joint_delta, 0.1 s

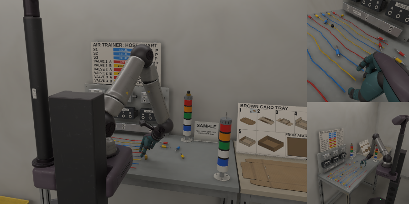R joints 24 46 -10 115 82 51 -116, 437 -61 59, -16 39 -90, 93 36 0, 30, tips 15 15 124, 15 78 126, 6 44 74, -10 40 66, -21 39 60. Torso joints 761. Base. Camera -801 -381 641, 95 20 -24, 21 -98 1

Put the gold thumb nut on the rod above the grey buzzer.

R517553507469515499468499t500500500i500500500r500500500l500500501 B500500500
